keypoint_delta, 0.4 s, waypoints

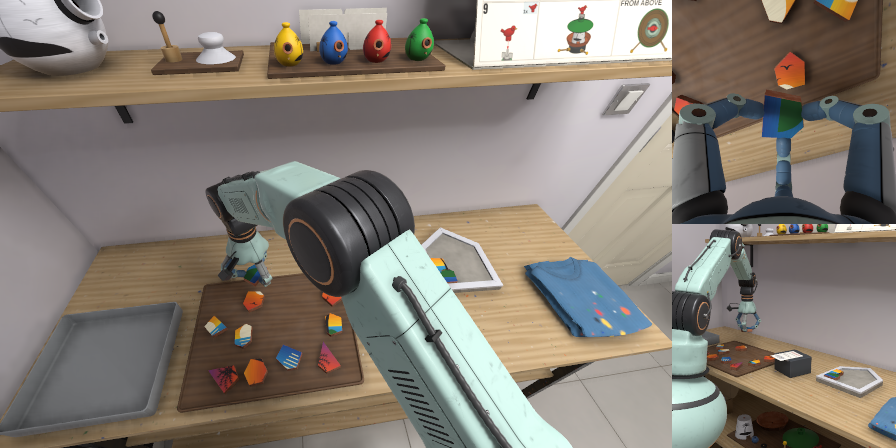R -208 606 425, -2 100 -1, -70 -1 71, 42, tips 0 -31 133, 25 15 132, -23 13 131. Base. Head -8 45. Camera 717, 0 71 71, 100 0 0

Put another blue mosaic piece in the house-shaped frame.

R650499516478499501518500494t500503499i496497498m503499499 B500500500
